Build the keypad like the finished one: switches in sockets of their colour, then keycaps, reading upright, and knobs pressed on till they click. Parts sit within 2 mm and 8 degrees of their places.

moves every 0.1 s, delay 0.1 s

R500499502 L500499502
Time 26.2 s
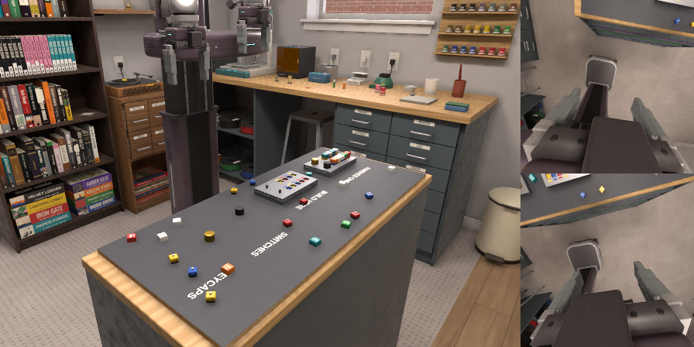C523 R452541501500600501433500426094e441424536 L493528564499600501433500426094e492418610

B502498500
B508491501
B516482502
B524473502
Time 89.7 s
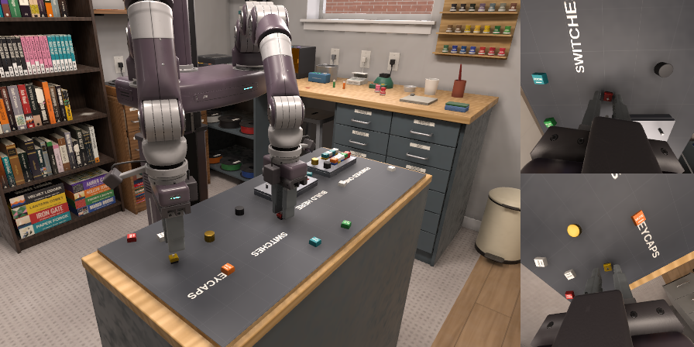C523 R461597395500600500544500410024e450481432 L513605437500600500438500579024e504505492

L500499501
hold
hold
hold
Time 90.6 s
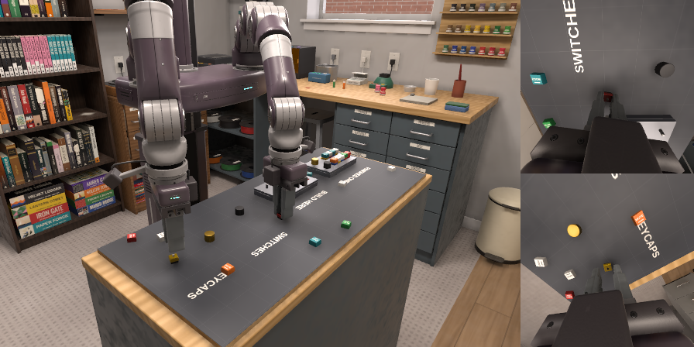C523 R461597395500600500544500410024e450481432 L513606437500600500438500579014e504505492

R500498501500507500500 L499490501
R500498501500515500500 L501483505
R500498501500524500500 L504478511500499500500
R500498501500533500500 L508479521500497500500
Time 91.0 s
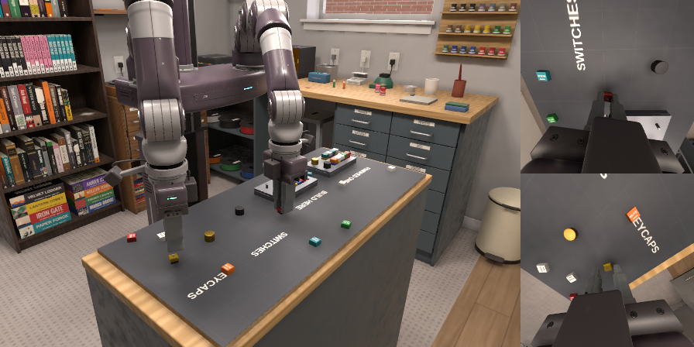C523 R461597395500600500524500403024e450481432 L513600438500600500438500578014e504499493

R500499500500541500500 L513484532500495500500
R499499500500545499500 L518491544500494500500
R499499500500546499500 L522495554501493500500
R499498500500545500500 L523498558501493500500
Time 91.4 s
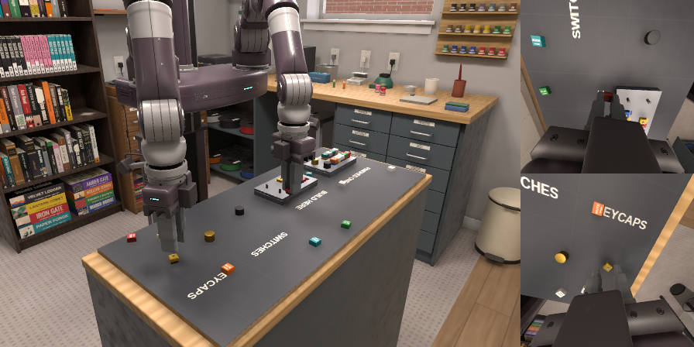C523 R461597395500600500464500407024e450481432 L520595455500600499431501573014e509484500

R500498500500544500500 L523499558501492500500
R500499500500540500500 L521500553501493500500
R499499500500533500500 L518501543501494500500
R499499500500524500500 L513501532501496500500
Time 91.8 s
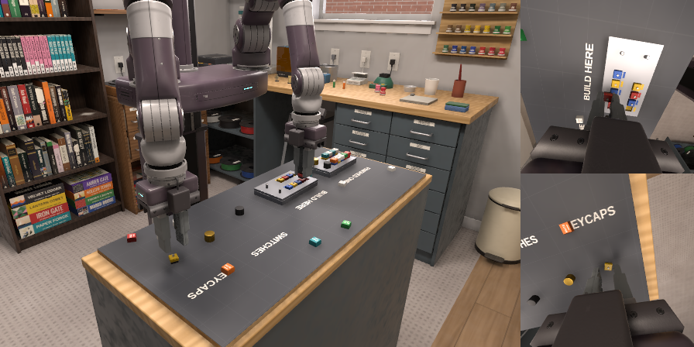C523 R461597394500600500419500441024e450481431 L529595476500600499425500566014e516476508

R500499500499515500500 L508500521501497500500
R500499501499508500500 L504500512
hold
hold
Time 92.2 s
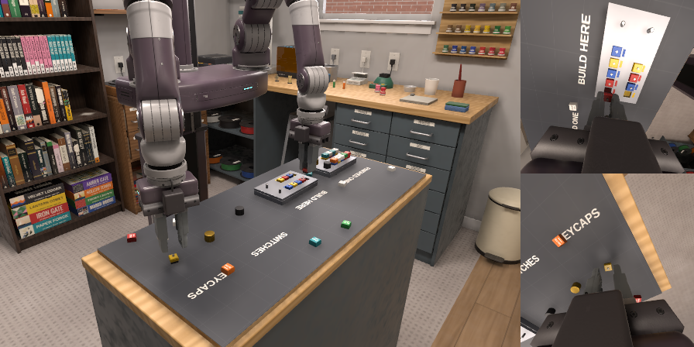C523 R461597394500600500411500454024e450481432 L531595481500600500423500564014e518475510

R500499501500500500500
L500499502
hold
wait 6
R499504501 L500501501
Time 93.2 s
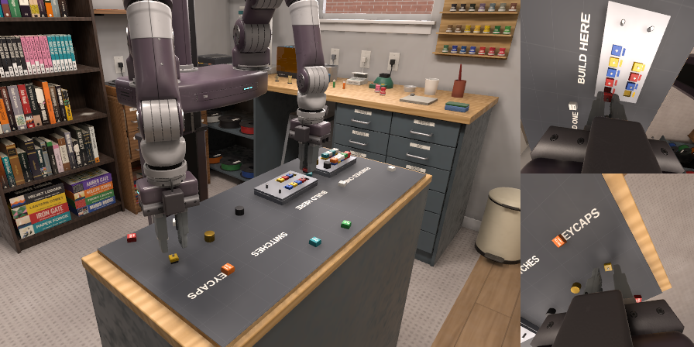C523 R461597394500600500411500454024e450481431 L531595481500600500423500564014e518475510

R499509501 L500504501
R499513501 L500508500
R500513500 L500510501
R500511501 L500510501499500500500
